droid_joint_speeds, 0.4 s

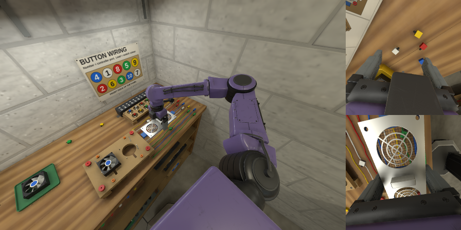R joints 112 58 64 107 -53 -95 -23, 489 -258 116, 0 0 -100, -99 -14 0, 87. L joints 130 81 42 86 -54 -99 -4, 465 548 100, 0 1 -100, -59 -80 0, 94. Torso joints 773. Base. Camera 112 -51 630, 53 -44 -72, -63 -77 0

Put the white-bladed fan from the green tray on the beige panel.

[0.00, 0.00, 0.00, 0.00, 0.00, 0.00, 0.00, 0.18, -0.22, -0.71, -0.06, -0.15, 0.28, 0.38, 0.84, 0.00, 0.000, 0.000, 0.000, 0.000]
